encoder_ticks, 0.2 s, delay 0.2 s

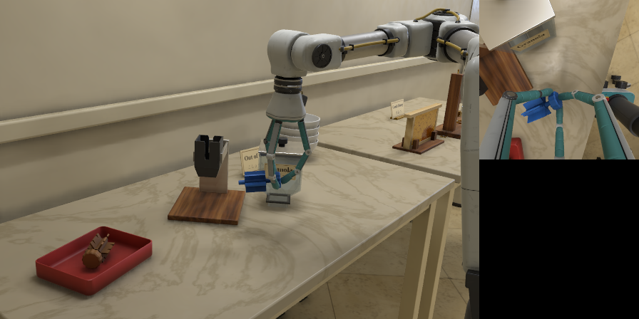R joints 111 64 -106 130 92 -84 -87, 492 -265 131, 1 -1 -100, -88 47 -1, 20, tips 0 -21 199, 3 2 193, -20 13 199. Torso joints 270. Base. Camera -4 729 526, 50 -81 -30, -85 -53 4
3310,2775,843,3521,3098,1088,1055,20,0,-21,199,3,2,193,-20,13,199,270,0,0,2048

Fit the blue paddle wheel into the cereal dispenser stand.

3413,2664,888,3364,3222,997,1392,5,0,-1,192,-2,-1,191,1,-13,188,267,0,0,2048
